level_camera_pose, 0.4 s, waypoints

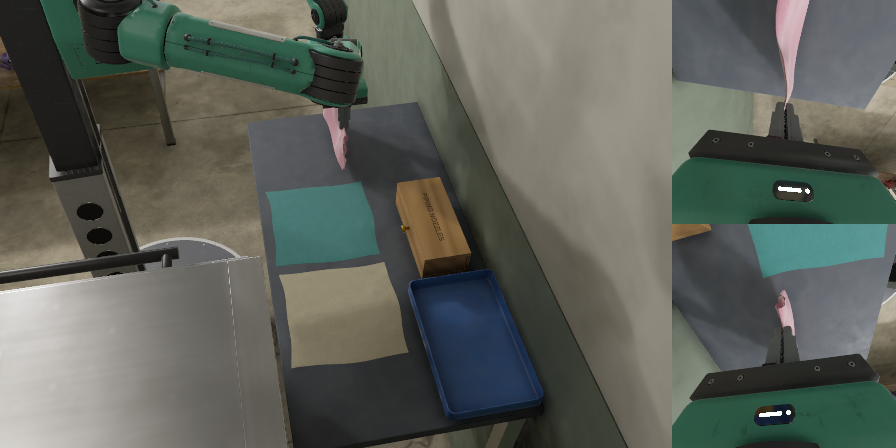R 15 1118 1319, 0 100 0, -98 0 -18, 2. L -19 1120 1502, 0 100 1, -99 1 -16, 2. Base. Camera 2126, 0 75 66, 100 0 0
R504780580500600500402500482002 L495780626500600501401501484002 B500500500

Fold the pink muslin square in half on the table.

R506786580500600500402500482005 L498786626501600501401501484000
